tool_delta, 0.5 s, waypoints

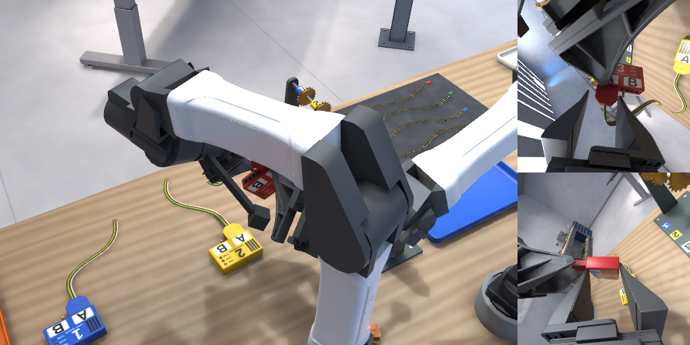R 41 576 593, -67 25 70, 64 68 37, 50. L -1 544 593, 50 50 71, -71 70 1, 48. Camera 757, 0 70 72, 100 1 0

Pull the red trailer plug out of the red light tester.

R501500499500501500490 L500502500499500501476
